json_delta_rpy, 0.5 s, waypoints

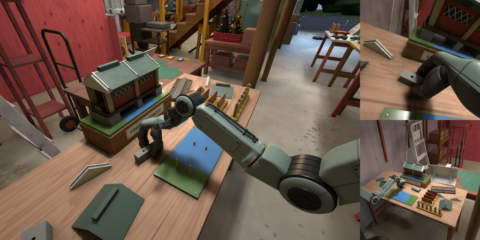R 687 -225 34, 13 22 -97, 86 -50 0, 25, tips 20 32 149, 31 76 150, 8 77 150, -13 49 80. Base. Camera 476 200 508, 17 -79 -59, -97 -22 2

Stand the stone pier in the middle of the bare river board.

{"arm": {"position": {"x": 0.1, "y": 0.0, "z": 0.0}, "grip": 0.06, "thumb": {"thumb_x": 2.7, "thumb_y": 31.9, "thumb_z": -11.4}, "index": {"index_x": -2.1, "index_y": -15.5, "index_z": -5.8}, "middle": {"middle_x": -0.9, "middle_y": -14.3, "middle_z": -6.7}, "ring": {"ring_x": 0.0, "ring_y": 0.1, "ring_z": -5.4}}}
